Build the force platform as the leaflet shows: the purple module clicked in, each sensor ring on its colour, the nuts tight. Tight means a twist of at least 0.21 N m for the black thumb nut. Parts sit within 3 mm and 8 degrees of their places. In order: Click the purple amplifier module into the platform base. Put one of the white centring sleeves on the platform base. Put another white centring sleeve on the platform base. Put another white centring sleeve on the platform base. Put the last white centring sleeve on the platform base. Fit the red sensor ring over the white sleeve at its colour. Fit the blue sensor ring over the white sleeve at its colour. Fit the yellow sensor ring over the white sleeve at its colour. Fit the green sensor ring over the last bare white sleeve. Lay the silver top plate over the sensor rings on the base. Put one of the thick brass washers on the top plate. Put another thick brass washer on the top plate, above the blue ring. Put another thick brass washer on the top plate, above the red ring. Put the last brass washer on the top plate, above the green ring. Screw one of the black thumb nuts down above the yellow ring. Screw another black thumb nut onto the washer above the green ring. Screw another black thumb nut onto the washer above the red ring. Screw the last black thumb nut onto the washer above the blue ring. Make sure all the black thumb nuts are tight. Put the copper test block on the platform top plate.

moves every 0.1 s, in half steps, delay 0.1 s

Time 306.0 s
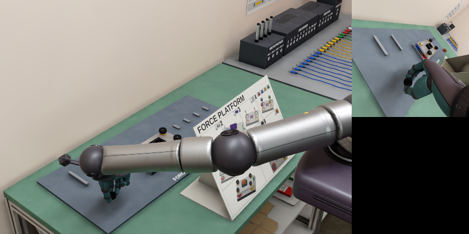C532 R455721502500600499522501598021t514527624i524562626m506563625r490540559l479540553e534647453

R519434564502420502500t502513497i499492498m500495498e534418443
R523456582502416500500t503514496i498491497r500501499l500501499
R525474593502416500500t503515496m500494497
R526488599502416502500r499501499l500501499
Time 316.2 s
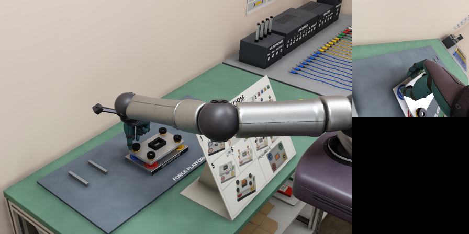C532 R465718563499600500513500599037t519521625i524572625m507572625r490540566l478539559e528642478

R511498519t494504499
R512498516t494502500
R514500514t493501500
R518500514t492500500
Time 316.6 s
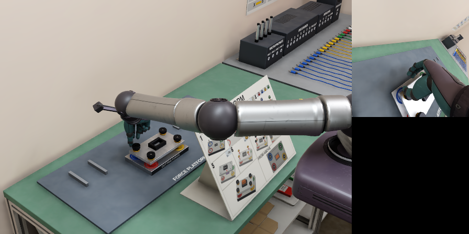C532 R466718565499600500514500599033t519524623i524572625m507572625r490540566l478539559e528642479

R522500511t492499500
R523500509t491498500
R523500505t490496500
R520502501t490494500
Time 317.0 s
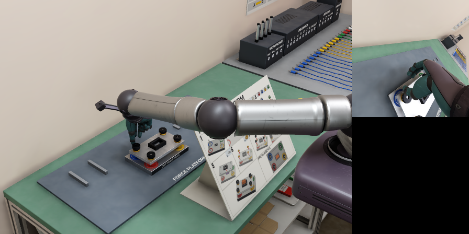C532 R467718568499600500514500599031t518526624i524572625m507572625r490540566l478539559e528641480

R520502497t491491500
R520502495t494490500
R517502492t496488500
R517502490t499488501
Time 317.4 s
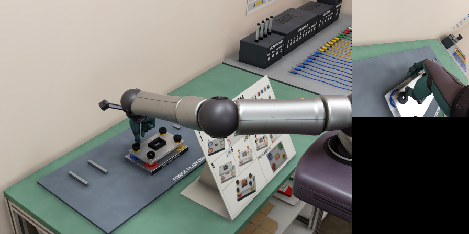C532 R470718568499600500514500599032t510526623i524572625m507572625r490540566l478539559e528640479

R512502486t500488501e501508482
R510502484t502487501
R508502483t504487501
R505502481t505488502
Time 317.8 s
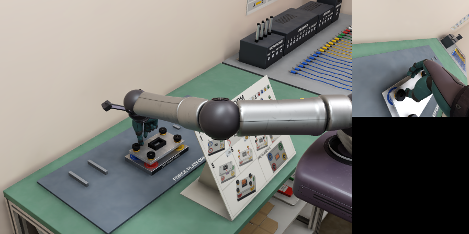C532 R472718567500600500514500599036t508522623i524572625m507572625r490540566l478539559e528640476

R504500483t507490502
R500500484t509493501
R498498484t510497501
R496498484t510499501
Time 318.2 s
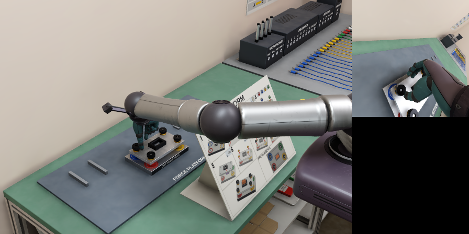C532 R473718565500600500513500599045t509513624i524572625m507572625r490540566l478539559e529640473

R494498487t510502501
R493498491t508505500
R491498493t507507500
R489498495t506508499
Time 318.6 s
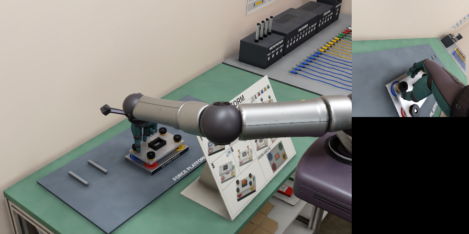C532 R472718562500600500513500599047t515510625i524572625m507572625r490540566l478539559e529640472

R488498500t505509499
R490498501t504509499
Rt503509499
Rt502510499
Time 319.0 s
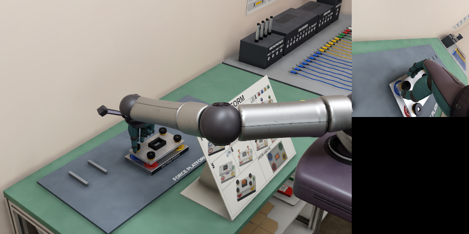C532 R469719561499600500513500599044t518514625i524572625m507572625r490540566l478539559e529641473

Rt501510499
Rt500511499
hold
Rt499512499
R505498507
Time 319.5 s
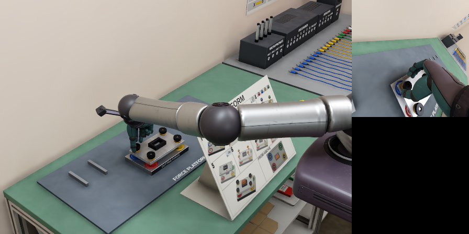C532 R468719561499600500513500599042t518516625i524572625m507572625r490540566l478539559e529641473

R501498508t499512498
R497498510t499512498
R494498513t499513498
R492498517
R495498519t500513498
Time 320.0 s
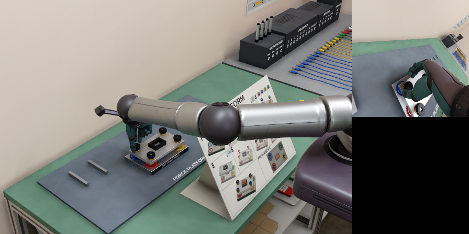C532 R467719561499600500513501599040t515517625i524572625m507572625r490540566l478539559e528642474

R499498522
R503498522t499513498
R505498523t497512498
R509498523t496509498
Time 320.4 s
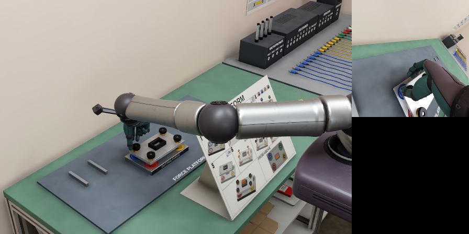C532 R465719563499600500513500599037t518520624i524572625m507572625r490540566l478539559e528642477

R511498521t495504499
R514498516t494501499
R516498514t493499500
R518498514t493496500
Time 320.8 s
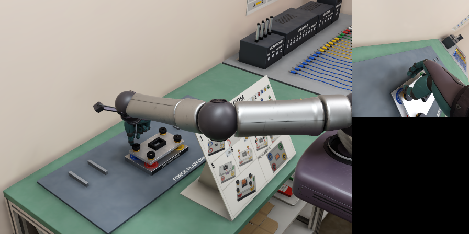C532 R466718566499600500514500599029t518528623i524572625m507572625r490540566l478539559e528643480

R520500511t494494501
R521500507t495493501
R523500503t495492501
R522500497t495491501
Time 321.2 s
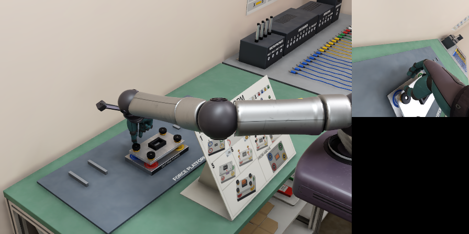C532 R468718568499600500514500599031t515527623i524572625m507572625r490540566l478539559e528642480

R521502493t495490501
R519502489t496489501
R518502487t497488501
R514502484t499486501
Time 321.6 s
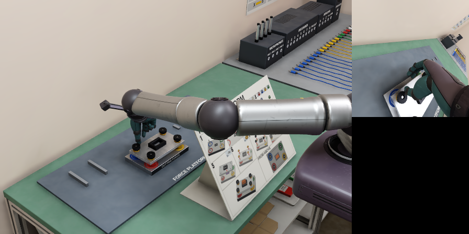C532 R470718568499600500514500599032t513526624i524572625m507572625r490540566l478539559e528641478

R512502482t500486501
R507502479t501486501
R503502477t503487501
R499500478t505489500
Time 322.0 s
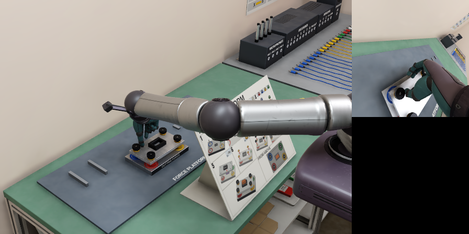C532 R473718566500600500514500599038t509520624i524572625m507572625r490540566l478539559e528640475

R498500482t506494500
R496498484t508498500
R498498488t507502501
R497498492t506505501
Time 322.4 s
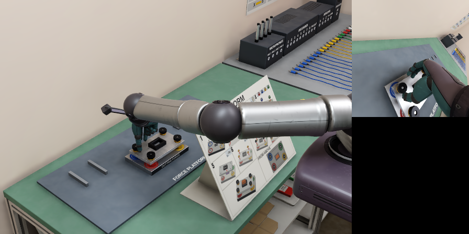C532 R472719563500600500513500599048t513509624i524572625m507572625r490540566l478539559e529640473

R497498494t505507500
R495498497t503508500
R495498497t503508500
R494498497t502509500
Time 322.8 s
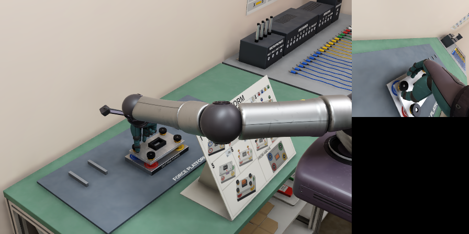C532 R471719561500600500513500599045t516512625i524572625m507572625r490540566l478539559e529640472

R492498499t503509500
R492498501t503509499
R492498503t504509499
R493498505t504509499
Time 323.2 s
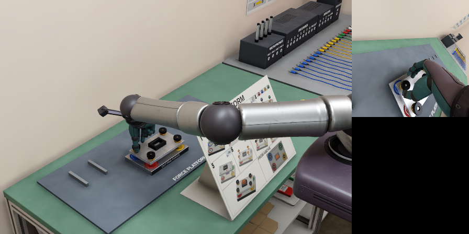C532 R470719561500600500513500599042t514515625i524572625m507572625r490540566l478539559e529640473

R493498505t504510499
R493498507
R493498509t505511499
R493498511
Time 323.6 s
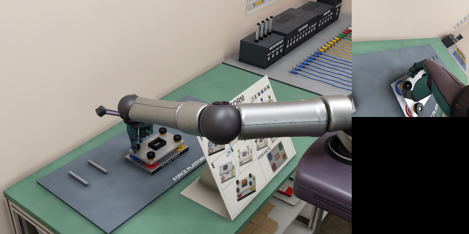C532 R468719561500600500513501599042t514516625i524572625m507572625r490540566l478539559e529641474

R495498511t505511499
R498498512t504512499
R500498512
R502498512t499509498
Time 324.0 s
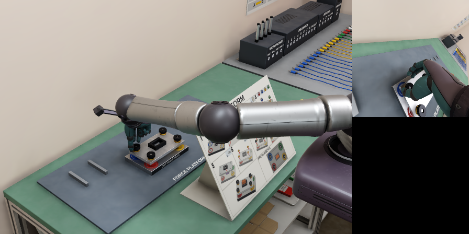C532 R466719561499600500513501599038t519520625i524572625m507572625r490540566l478539559e528641476

R500498512t496506498
R491498505t495504499
R488496498t494503499
R507496481t495502500
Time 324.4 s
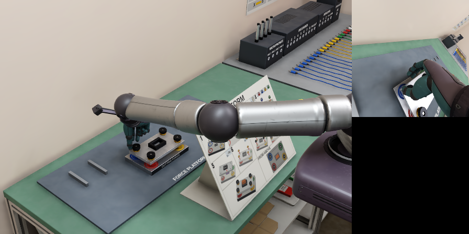C532 R465719563499600500514500599034t520524624i524572625m507572625r490540566l478539559e528642478

R530496466500494500500t496500500e507490447
R536498467500458500500t497498500
R527498478500418500500t495496500
R517498494500394500500t496497500
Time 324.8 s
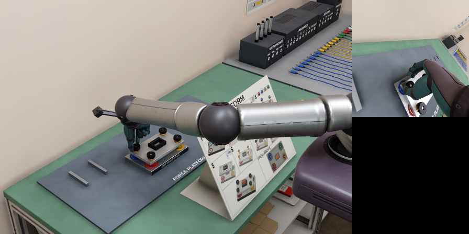C532 R467719559499600500508501600033t516524624i524572625m507572625r490540566l478539559e529640472

R510500499502388500500t500496500
R508500501502392500500t502499501
R506498497502398502500
R501494496502404502500e566370715
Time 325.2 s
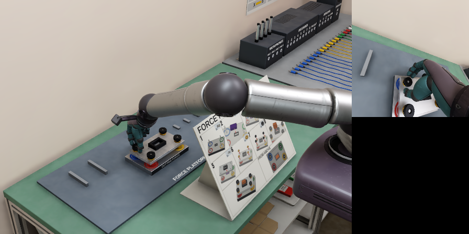C532 R469720558501600498453502588037t514520624i524572625m507572625r490540566l478539559e531620478

R497490496503406504500e585406733
R495490497501402504500e602448740
R496488501501396504500t499499500e609486733
R497488505499386506500t498498500e608524713
